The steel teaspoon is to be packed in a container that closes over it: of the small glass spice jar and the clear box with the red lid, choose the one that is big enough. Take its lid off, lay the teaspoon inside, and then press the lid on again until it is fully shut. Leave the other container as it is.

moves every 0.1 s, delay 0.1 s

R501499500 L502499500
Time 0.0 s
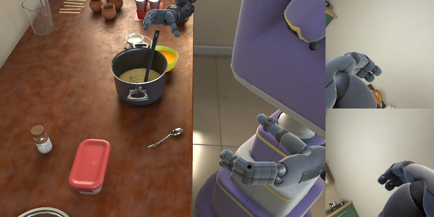C547 R499637466502513401408462493082t517489604i526592607m507592607e518573520 L532598325426505567567494574083t517511604i526408607m507408607e643632332

Rt500498499i500502499m500502499
R502498500t500492497i500508496m500508496
Rt498486492i500515491m500515491
Rt500484489i500517488m500517489
Rt499488489i500513489m500511491
Rt499493493m500507494
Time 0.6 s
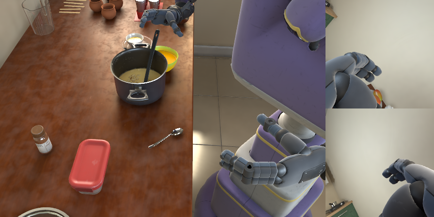C547 R499637466502513401408462493082t516474595i526608597m507608597e518573520 L532598325426505567567494574083t517511604i526408607m507408607e643632332

Ri500503497m500503497
Rt502498499
Rt502499499
R501499499
R501501498
R501503495501499500500
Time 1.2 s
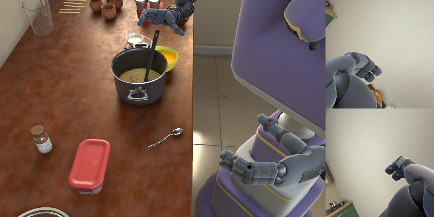C547 R499638465502513401408462493082t517469590i526613592m507613592e518573520 L532598325426506567567494574083t517511604i526408607m507408607e643632332

R501505491501498499500
R501508488501497499500
R500511485502496500500
R499513482503496499500
R498515479504496499500
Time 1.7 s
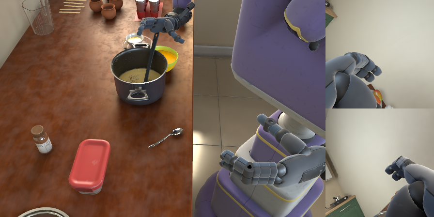C547 R498644458508516402408464487082t517469590i526613592m507613592e521579520 L532598325426506567567494574083t517511604i526408607m507408607e643632332

R497518476505495499500
R495520472506495500500e509521498
R493521470507496500500e509523496
R491522469508497500500e508524493
R488522466509497500500e507526490
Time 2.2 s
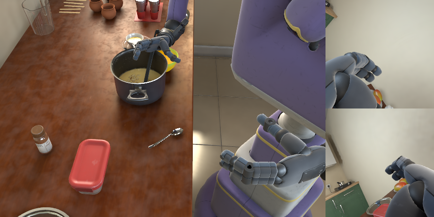C547 R496655444516525405409467476082t517469590i526613592m507613592e525589519 L532598325426506567567494574083t517511604i526408607m507408607e643632332

R485522465510498500500e506527488
R481521464511500501500e504528485
R478520463512502501500e503528481
R475519463512503500500e502527478
R473517463512504500500e501527475
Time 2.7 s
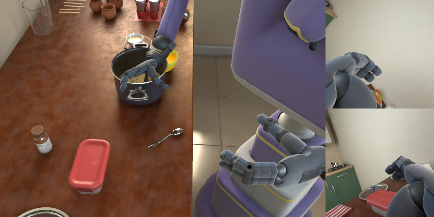C547 R483669422517545412409473468082t517469590i526613592m507613592e528607509 L532598325426505567567494574083t517511604i526408607m507408607e643632332

R471515464512506500500e500526472
R469511466512508500500e499524470
R469508467512509499500e498522468
R470505470512509499500
R471502473511510499500
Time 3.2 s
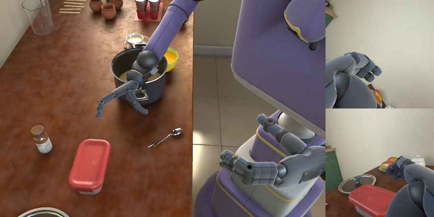C547 R468676405507562422405479475082t517469590i526613592m507613592e527618495 L532598325426505567567494574083t517511604i526408607m507408607e643632333

R472500474510511498500e497515465
R475498476509511497500e495511466
R477494478508511498500e495508467
R481494481507510498500
R483493484507510497500
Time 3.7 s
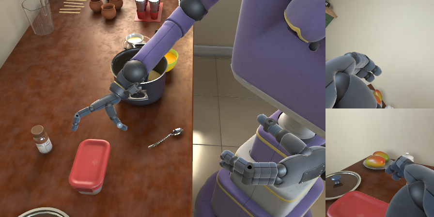C547 R452676391495574433401486491082t517469590i526613592m507613592e525625477 L532598325426505567567494574083t517511604i526408607m507408607e643632333

R487492486506509497500
R490492488505507498500
R492493490504506499500
R494494493503505499500
R496495495502504499500
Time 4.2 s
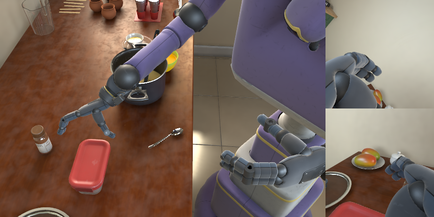C547 R445673384490581442401490504082t517469590i526613592m507613592e523626464 L532599325426505567567494574083t517511604i526408607m507408607e643632333

R498496497501503499500
hold
hold
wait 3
R502497501
hold
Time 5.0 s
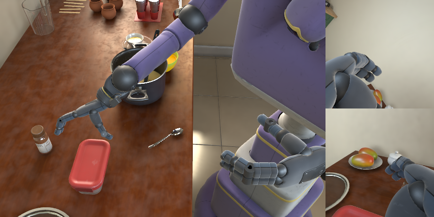C547 R444672383489582443401491508082t517469590i526613592m507613592e523626460 L532598325426505567567494574083t517511604i526408607m507408607e643632333

hold
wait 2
L501500500
Re497502502 L501503500e499504499
R501497501e496506504 L501506501e499507498
Re497508504 L501507501e499509498
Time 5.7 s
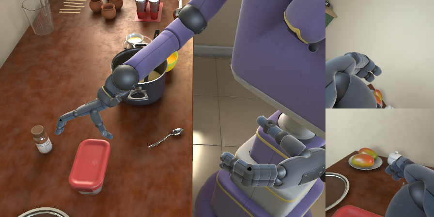C547 R444672383489582443401491508082t517469590i526613592m507613592e523627461 L532600325426505567567494574083t517511604i526408607m507408607e643633333

Re497510503 L501508500e499511498
Re497512503 L501512500e499513498
Re496513504 L501514501e499515499
Re495514504 L501515501e499517499
R500497501e495516504 L501517501e499519498
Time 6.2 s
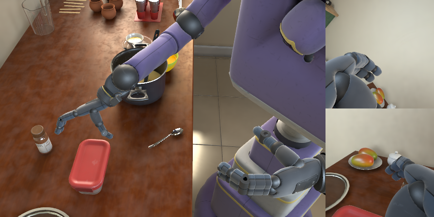C547 R444672383489582443401491507082t517469590i526613592m507613592e521633464 L532607325426505567567494574083t517511604i526408607m507408607e643640332

Re494517504 L501518500e499520498
Re494517504 L501518500e499521498
Re493517503 L502519500e499521499
Re493517503 L502520501e500521499
R500498500e493517502 L501521501e500521499
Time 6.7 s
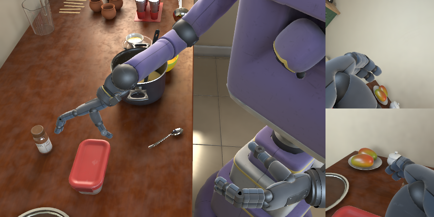C547 R444671383489582443401492507082t517469590i526613592m507613592e519642467 L532618325426505567567494574083t517511604i526408607m507408607e643651331

Re493517502 L501520501e499521498
Re493517502 L501519500e499521498
R501498501e493517502 L501519500e499521498
Re492516501 L501518500e498521498
Re492516500 L501516501e498520498
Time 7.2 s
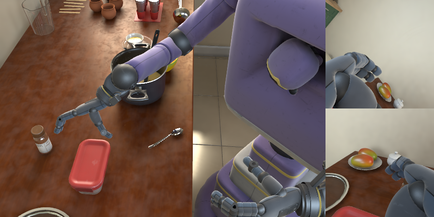C547 R444671383489582444401492507082t517469590i526613592m507613592e515652468 L532630325426505567567494574083t517511604i526408607m507408607e644663331

R501499500e493514500 L501514501e498518498
Re494512500 L501513501e499515498
Re495510499 L502511500e499512499
Re496508499 L502509500e499510499
L501506501e499508499
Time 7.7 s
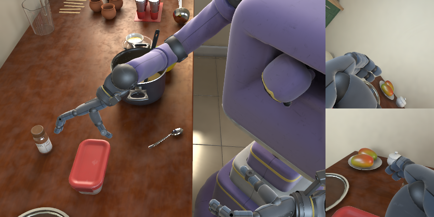C547 R444671383489582444401492507082t517469590i526613592m507613592e511659469 L532638325426505567567494574083t517511604i526408607m507408607e643672330

L501504501e499505498
Le500502499
R501500501
hold
hold
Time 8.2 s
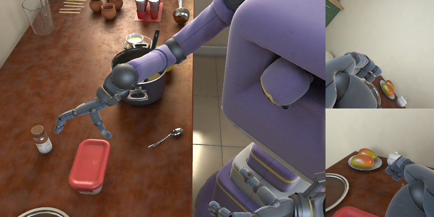C547 R444671383489582444401491507082t517469590i526613592m507613592e510661469 L532639325426505567567494574083t517511604i526408607m507408607e643675330

hold
R501503499t500501501i500499501m500499501 L499505502499500499500
R501508498 L496511504497501498500
R501516497 L492520507495502497500
R500521496 L488529510493503495500
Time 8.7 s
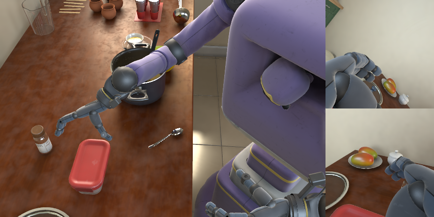C547 R444674383489582444401492507082t517470591i526612593m507612593e511662468 L531643326427509568568495573083t517511604i526408607m507408607e643675330

R500525494 L484537513492503494500
R501527493 L481542515490503493500
R501525493 L481544516490504492500
R501519494 L481544516490504492500
R501512495 L481543515490504493500
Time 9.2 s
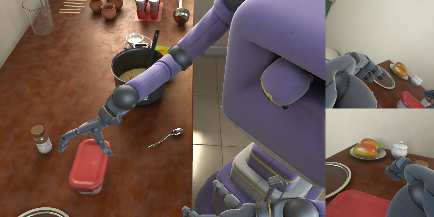C547 R444689379489582443401492507082t517470591i526612593m507612593e515666464 L520669335435532569573498569083t517511604i526408607m507408607e637675331

R501508497 L482543515490503493500
L484541514492502494500e484499500
L487539513495502496500e486497494
L490534510497501498500e488498497
L493527508e490499502
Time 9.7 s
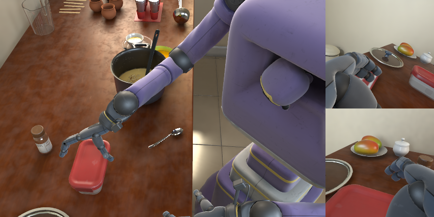C547 R444692378489582443401492507082t517470591i526612593m507612593e516667463 L512690342442546567576500565083t517511604i526408607m507408607e631675331

L496519506499500499500e493499503
L499511503e495499502
L500504501500500500500e497500500
R501499500
hold
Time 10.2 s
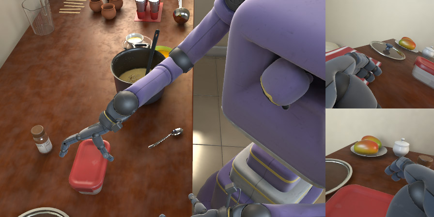C547 R444692378489582443401492507082t517470591i526612593m507612593e516666463 L510698344442547567576500565083t517511604i526408607m507408607e628674332

hold
hold
hold
L502497501
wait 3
R502499498
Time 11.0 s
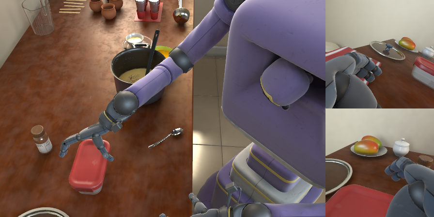C547 R444692378489582443401492507082t517470591i526612593m507612593e516667463 L510698344442547567576500565083t517511604i526408607m507408607e628675332

R502500495
R502502491
R503503489t500503503i500494505m500494505
R503505490t500510508i500488509m500488509
R502508493t500511508i500488509m500488509
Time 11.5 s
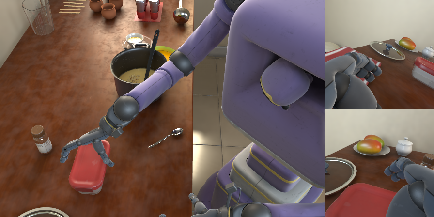C547 R444694374489582443401492507082t517471593i526608596m507608596e516667459 L510698344442547567576500565083t517511604i526408607m507408607e628675332

R502508496i500488508m500488508
R502507499t500505503i500495503m500495503
R501505501t500495497i500494503m500494503
R501504501t499498498i500495501m500497500
hold
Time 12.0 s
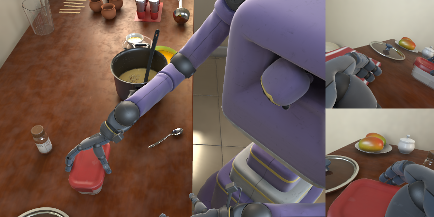C547 R444697373489581443401491507082t519478598i526595605m507595605e517668457 L510698344442547567576500565083t517511604i526408607m507408607e628675332

R502502500t498505502i500494502m500497501
Rt497504502
hold
Rt497503502i500494502m500497501
Rt498504502i500492502m500496501
Rt498505503i500491502m500495502
Rt498506503i500491502
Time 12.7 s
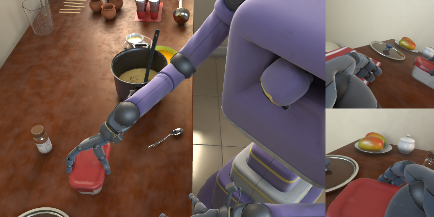C547 R444697373489582443401491507082t519481600i526592606m507592606e517668457 L510698344442547567576500565083t517511604i526408607m507408607e628675332

hold
Rt498507502i500489502m500494501
hold
Rt498508502i500487501m500493501
Rt497508503i500486502m500492502
hold
R502499500t497510503i500485502m500492502
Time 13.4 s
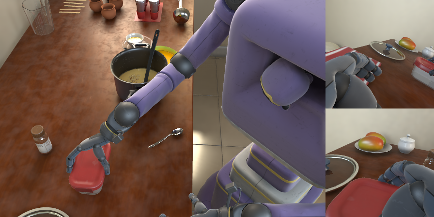C547 R444697373489582443401492507082t520482601i526592606m507592606e517668457 L510698344442547567576500565083t517511604i526408607m507408607e628675332

R503498500t497511504i500484502
R504495500500499501500t497512503i500482502m500490502e498498503
R507493499500497501500e497497505
R512492497500494500500t497514504i500481502e498498507
R518492495499491500500i500480502m500489502e498498509
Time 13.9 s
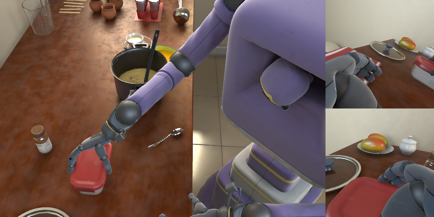C547 R447696372491582443400491504082t520483601i526592606m507592606e517667458 L510698344442547567576500565083t517511604i526408607m507408607e628674332

R524494493500488501500t497515504i500479502m500488502e498497512
R528496492500485501500
R530497492500484500500t497514504i500480502m500489502
R530498491500485500500t497513503m500490502
R530498490500484500500t497512503i500481502
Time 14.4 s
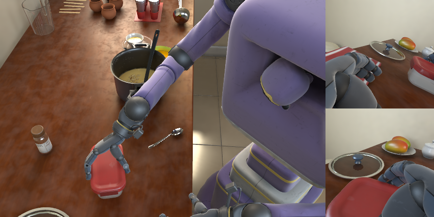C547 R461694368505582442403491479082t519483601i526592606m507592606e516666465 L510698344442547567576500565083t517511604i526408607m507408607e628674332

R530498491500484500500t496510503i500482502
R529497491499484500500t496509502m500491502 L500499500
R531497491499484500500t496508502i500483502 L498499500
R530497491500485500500 L496500501
R529499491500485500500 L495500500
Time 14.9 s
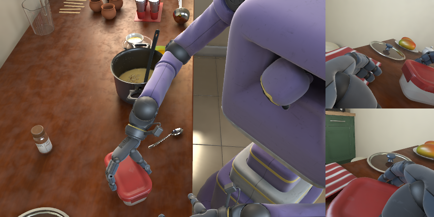C547 R478694363522581446413491451082t519483601i526592606m507592606e513663469 L509698344442547567576500565083t517511604i526408607m507408607e627674332

R525500492500487500500t497509502i500482502m500490502 L493501499
R520502494500490500500e492494498 L491501499
R513503496500494500500 L492501500
R506504499500497500500t497511503i500480502m500488502 L494500500
R504503499500498500500t497512503i500478502 L496500500
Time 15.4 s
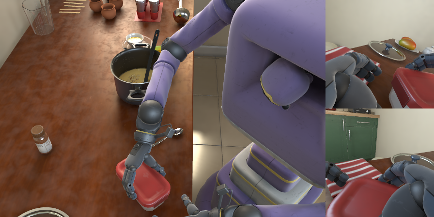C547 R488696360531581451424491436082t519483601i526592606m507592606e510661469 L504699344442547567576500565083t517511604i526408607m507408607e622673332

R502501500t497513504m500487502 L498500500
L500499500
R500499501m500488502
Rt497513503i500480501m500490501
Rt497511503i500482502
Rt496509502i500483502m500491502 L501499501
R501499500t496507502 L500500502
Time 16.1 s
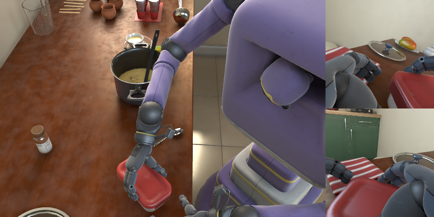C547 R489697360532581452425491435082t520483601i526592606m507592606e510661469 L503700343442547567576500565083t517511604i526408607m507408607e621672331

L498502504
Rt496510503i500481502m500490502 L496505507
Rt496511503i500480502m500490502 L494508511t500497501i500504500m500504500
Ri500481502 L492509513500501500500t500492502i500506501
Rt496510503 L491508514t500497501i500503500
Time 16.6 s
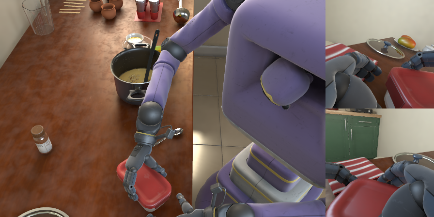C547 R489697360532581452424491435082t519482601i526591607m507591607e510661469 L501702347442547567576500565083t517510604i526409607m507409607e618672334

L490506513t500487503i500510501m500505501
L491504514t500496500i500504500m500504500
L492501512i500504500m500504500
Rt496509502i500482502 L494499509i500498499m500503499
L496498508t500499499m500504500
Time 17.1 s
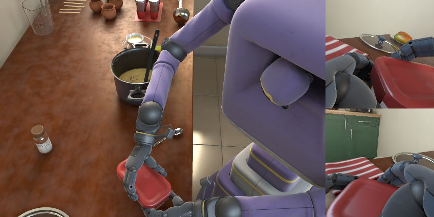C547 R488697360532582452424491435082t520482601i526591607m507591607e510660469 L496706353443547567576500565069t517500607i526416607m507416607e612671338

Rt496508502i500483502m500491502 L497498507t500497500i500504500m500502500
Rt496509503i500481502m500490502 Lt500495501i500505501
Rt496513504i500478502m500488502 L500498504i500506501
Rt497514504 Lt501493501m500504500
Rt497514504i500479501 Lt502491501i500508501m500505501
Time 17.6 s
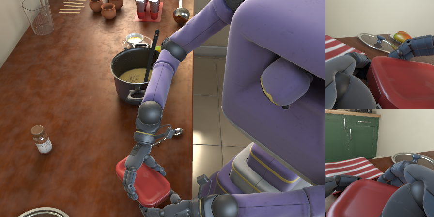C547 R488697361532582452424491435082t518481601i526591607m507591607e510660469 L494706354443547567576500565070t516501606i526415606m507415606e610671339

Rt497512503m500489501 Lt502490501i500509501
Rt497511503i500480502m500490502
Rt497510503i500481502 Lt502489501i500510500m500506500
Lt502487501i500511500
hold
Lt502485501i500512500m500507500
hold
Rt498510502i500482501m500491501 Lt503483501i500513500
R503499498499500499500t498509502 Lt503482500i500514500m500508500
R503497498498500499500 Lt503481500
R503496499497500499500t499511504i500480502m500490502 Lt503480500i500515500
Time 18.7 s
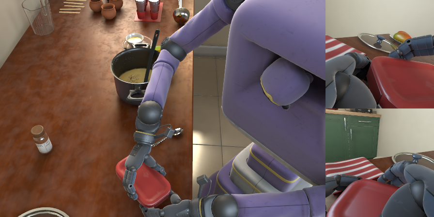C547 R488697361532581452424492435082t518482601i526591607m507591607e510660469 L494706354443547567576500565068t516500606i526417606m507417606e610671339

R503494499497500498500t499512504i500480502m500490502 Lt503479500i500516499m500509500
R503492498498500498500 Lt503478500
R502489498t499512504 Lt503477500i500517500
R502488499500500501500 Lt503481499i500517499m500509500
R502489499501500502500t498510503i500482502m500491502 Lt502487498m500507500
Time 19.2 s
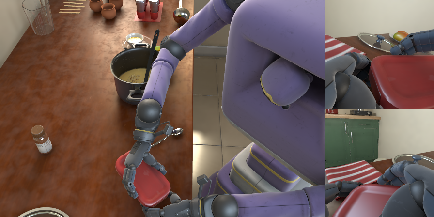C547 R488693360534579449424491436082t520482601i526590607m507590607e509659470 L494706355443547567576500565049t517489607i526424607m507424607e610671339

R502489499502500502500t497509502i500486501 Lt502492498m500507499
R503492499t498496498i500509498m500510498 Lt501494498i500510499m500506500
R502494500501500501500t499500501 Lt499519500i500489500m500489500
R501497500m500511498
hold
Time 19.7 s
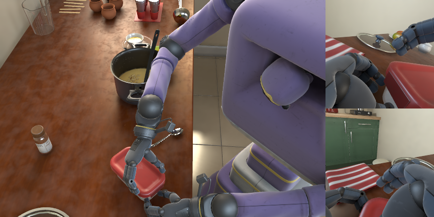C547 R489690360532581451424491435082t517487603i526590607m507590607e508659470 L494706355443547567576500565044t517487606i526428606m507428606e610671339

Rt500501501m500501500
hold
Rt500498499i500504498m500504498 Lt500502500i500498500m500498500
R501499501t500490495i500515491m500512493 Lt500513499i500487501m500488501
R500499502t500486491i500514491m500512492
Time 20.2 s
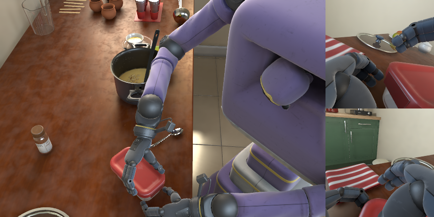C547 R489690360532581451424491435082t517488604i526593606m507593606e508659470 L494706355443547567576500565062t517499605i526421606m507421606e610671339

R499499503500499500500m500510493 L502499501500499500500m500491500
R499499504 L503499502
R498499506500498500500t498497498 L503498503500498500500e501501504
R498500507t500499499 L502498502500498500500e501501504
R497500507500498500500 L502498503500498500500e501502504
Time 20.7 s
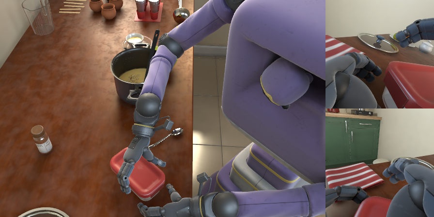C547 R488690362533581452426491434082t517475595i526607597m507607597e507657471 L494706356442547566575500566083t517511604i526409607m507409607e611672341

R497501506500498500500 L503499502500498500500i500499500
R497500506500498501500 L503499502500498500500
R497500507500498500500 L503499502500498500500
R497501507500498500500 L502498503500498501500e500501504
R498503506 L501499504e499500503
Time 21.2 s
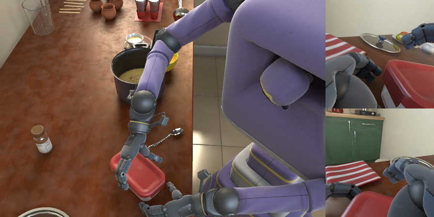C547 R485691366535581453428491431082t517474595i526607597m507607597e505655475 L495706357440548564573500569083t517511604i526408607m507408607e612673345

R499506504501499500500 L499499505500499500500e496499504
R500509503501499500500t500502502i500496503m500496503 L496499507e493498506
R501510501t500509506i500488508m500488508 L493499509500499500500e490496505
R502510500t500511507i500488508m500488508 L491499510e488495503
R502506500i500492505m500492505 L494499507e490496498
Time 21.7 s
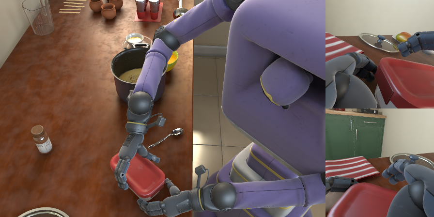C547 R484696368535582454429492430082t517479599i526600602m507600602e505654475 L492706361438547563571500570083t517511604i526408607m507408607e609672348

Rt499499500i500495503m500495503 Le495497492
Rt498499499i500496501m500498500 L501499500e497497488
Rt499500499 Le497496487
Rt499507502i500491502m500495501 Le497496488
Rt500508503i500491502 L501498500e497496489
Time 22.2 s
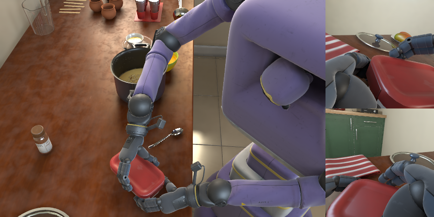C547 R484697368535582454429491430082t517480600i526594605m507594605e505654475 L491707362438547563571500570083t517511604i526408607m507408607e608671344

Rt500508503i500491503m500495502 Le496496488
Ri500490503m500495502 Le496495488
Rt499507502i500488502m500494501 Le496495489
Rt498507502i500487502m500493501 L501498500e496495489
Rt498508502i500486502 Le495494489
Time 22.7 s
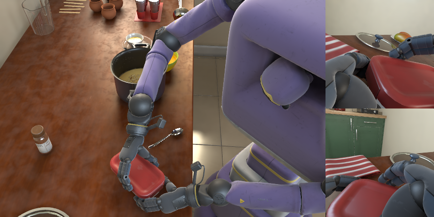C547 R484697368535582454429491430082t519484602i526594606m507594606e505654475 L491707362438547563571500570083t517511604i526408607m507408607e606669338

Rt498509503m500493502 Le494493489
Rt498510503i500485503m500492502 Le494493489
Rt498512503i500484502 Lt500496501i500503500m500503500e493493489
R501502500t498513503 L498498502t500493502i500502500m500501500
R501503500t498513503i500483502m500491502 L496499505t500497501m500502500
